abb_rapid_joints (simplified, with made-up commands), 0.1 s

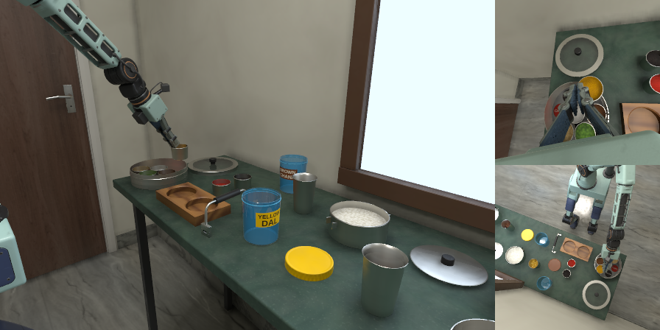R joints -59 36 -32 104 14 13 14, 589 310 132, 57 11 -82, 19 -98 0, 3. Torso joints 324. Camera 76 -593 375, 66 69 -31, 72 -69 0
MoveAbsJ [-59.3,35.7,-31.9,103.8,13.9,12.6,14.2], v10, fine, tool0;
g_MoveTo 2.6;
Set_torso [324.1];

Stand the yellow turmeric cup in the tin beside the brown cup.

MoveAbsJ [-62.2,38.4,-33.4,103.0,14.7,12.3,17.2], v150, fine, tool0;
g_MoveTo 0.0;
